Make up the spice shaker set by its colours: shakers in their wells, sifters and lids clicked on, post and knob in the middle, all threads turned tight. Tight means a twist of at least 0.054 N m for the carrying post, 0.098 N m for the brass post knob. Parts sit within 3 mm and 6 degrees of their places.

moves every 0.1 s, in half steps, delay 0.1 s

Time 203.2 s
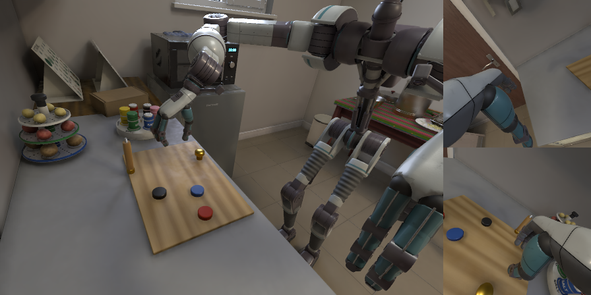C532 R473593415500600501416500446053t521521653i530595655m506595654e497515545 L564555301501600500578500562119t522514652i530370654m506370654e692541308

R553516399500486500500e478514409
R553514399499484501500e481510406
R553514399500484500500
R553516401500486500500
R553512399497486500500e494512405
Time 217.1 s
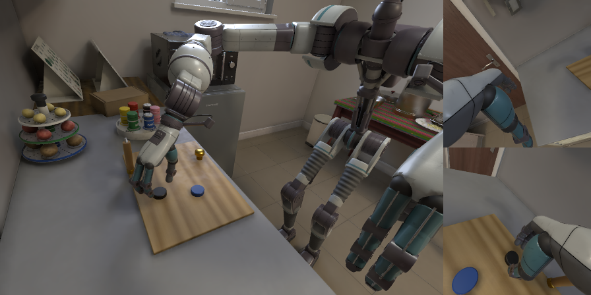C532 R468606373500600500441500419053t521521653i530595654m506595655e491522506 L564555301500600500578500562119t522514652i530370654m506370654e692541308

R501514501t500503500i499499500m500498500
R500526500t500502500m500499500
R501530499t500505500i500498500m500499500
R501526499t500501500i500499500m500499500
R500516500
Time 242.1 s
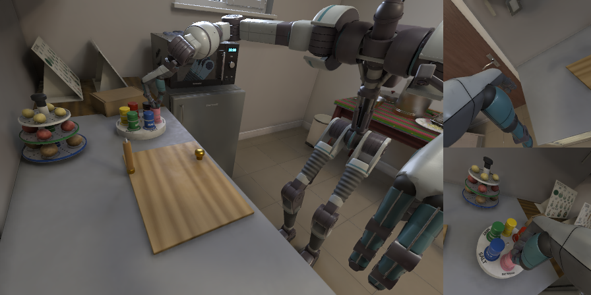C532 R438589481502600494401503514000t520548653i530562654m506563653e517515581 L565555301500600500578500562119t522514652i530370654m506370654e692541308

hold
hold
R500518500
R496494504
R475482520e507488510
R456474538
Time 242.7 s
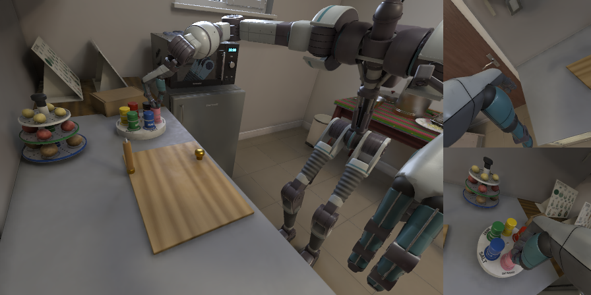C532 R438589481503600494401504514000t521548653i530563654m506563653e517515582 L565556301500600500578500562119t522514652i530370654m506370654e692541308

R452480548
R456498544
R468514530
R481522515
R491530505
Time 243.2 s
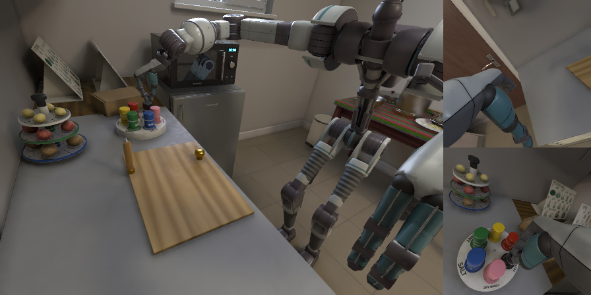C532 R428586491504600493401505514000t521549653i530564654m506563653e519513584 L565555301500600500578500562119t522514652i530370654m506370654e692541308

R499532501
R503536500503500500500
R503546500507500499500
R499546499513500496500
R499546499519500494500
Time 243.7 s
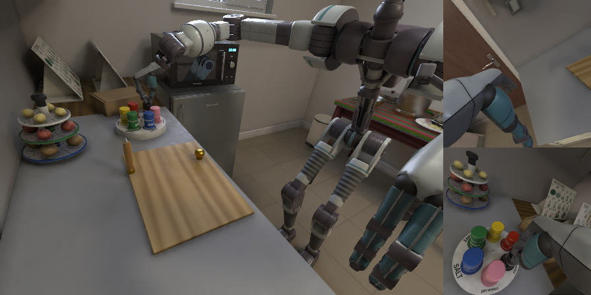C532 R427589491502600494401503514000t521549653i530563654m506562653e518514583 L565555301500600500578500562119t522514652i530370654m506370654e692541308

R499548499519500494500
hold
R503548503507500496500
hold
hold
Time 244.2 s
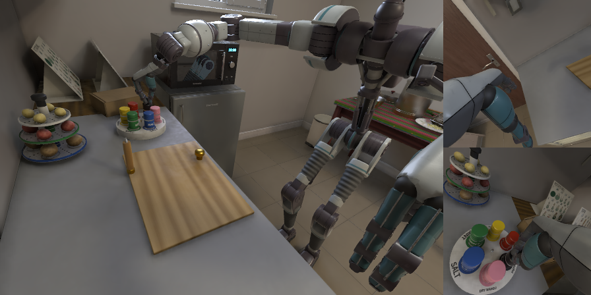C532 R426589490504600503401503514000t520548653i530562654m506563653e515514579 L565555301500600500578500562119t522514652i530370654m506370654e692541308

hold
R501522504
R497496503504496496500
R473484495504486499500e493490493
R448476485503474500500
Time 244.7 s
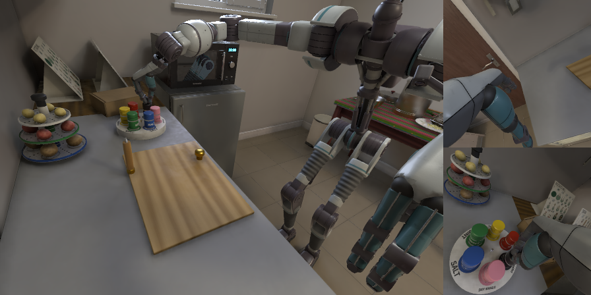C532 R426588490505600504401505513000t521549653i530563654m506563653e515514579 L564556301500600500578500562119t522514652i530370654m506370654e692541308

R437480479503466500500
R441496481500468500500
R458514487500480500500
R476524495
R492530497499498501500
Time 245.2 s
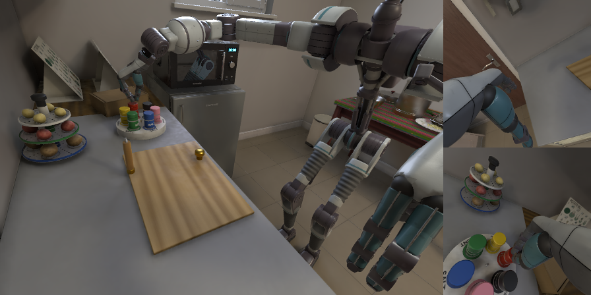C532 R413587486504600507401505490000t521549653i530564654m506563653e511513574 L564555301500600500578500562119t522514652i530370654m506370654e692542308

R499534501
R503538503497500500500
R501546504496500498500
R500548508489500497500
R498548513485500495500
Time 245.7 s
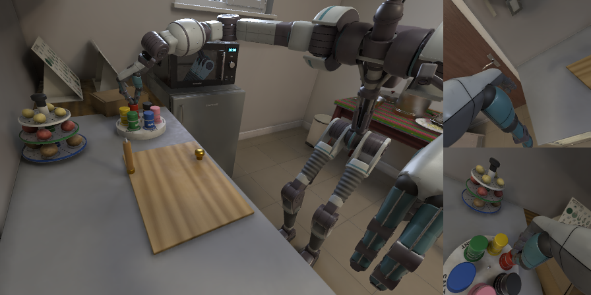C532 R412589485503600503401503489000t520548653i530562654m506563653e511515573 L566555301500600500578500562119t522514652i530370654m506370654e692542308

R498546510487502495500
R500546506493500495500
hold
hold
R501546501501502499500
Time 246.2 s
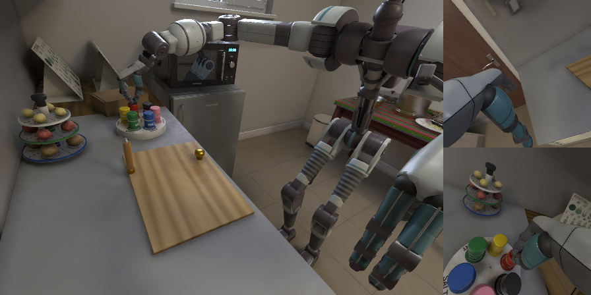C532 R412589486505600494401504489000t520548653i530562654m506562653e513515576 L565555301500600500578500562119t522514652i530370654m506370654e692542308

hold
hold
R500546503
R500532503
R500506503
R498486486
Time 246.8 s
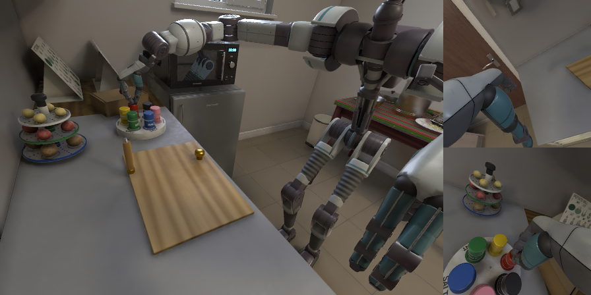C532 R412589486505600494401504490000t520548653i530562654m506563653e513515576 L565555301500600500578500562119t522514652i530370654m506370654e692542308

R490476454e481490471
R488474432e470490456
R490490427
R492512445
R490512463
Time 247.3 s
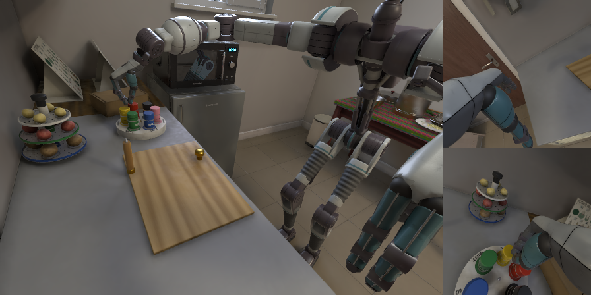C532 R410586474505600495401505490000t521549653i530564654m506563653e508514569 L565556301501600500578500562119t522514652i530370654m506370654e692542308

R496528487
R500536500
R500534500
R503542500503498500500
R501546499510498499500
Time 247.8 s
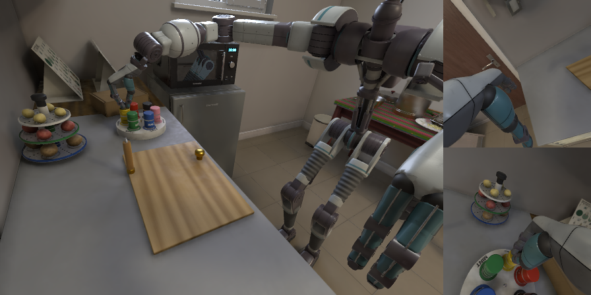C532 R409589471504600494401503490000t521548653i530562654m506562653e506515565 L565555301500600500578500562119t522514652i530370654m506370654e692542308

R500546497518500499500
R499546499521500499500
R500546500516500499500
hold
R501548504506500497500
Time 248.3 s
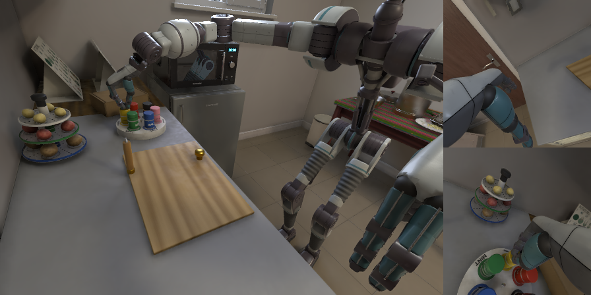C532 R409589470503600504401503490000t520548653i530561654m506563653e504515561 L565555301500600500578500562119t522514652i530370654m506370654e692542308

hold
hold
hold
R500520506
R504496502e501490501
R522484485e500486500
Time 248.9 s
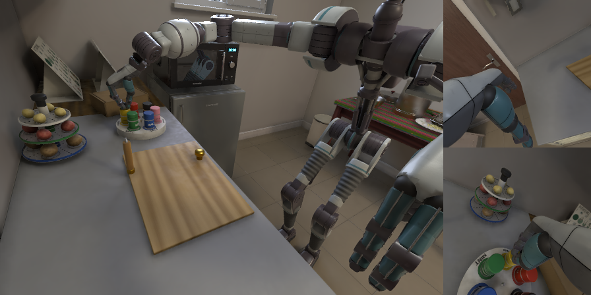C532 R409589470503600505401504490000t520548653i530562654m506563653e503516561 L565555301500600500578500562119t522514652i530370654m506370654e692542308

R544476465
R554484455
R550494457
R534514472
R516524485
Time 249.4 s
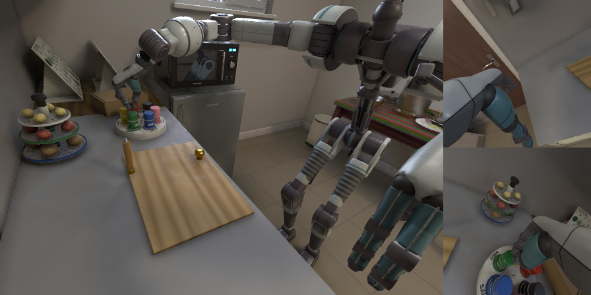C532 R420586462503600506401504490000t521549653i530563654m506563653e503514560 L565555301500600500578500562119t522514652i530370654m506370654e692541308

R504530496
R501534499
R501538501499500499500
R501546504496500498500
R500548508489500497500
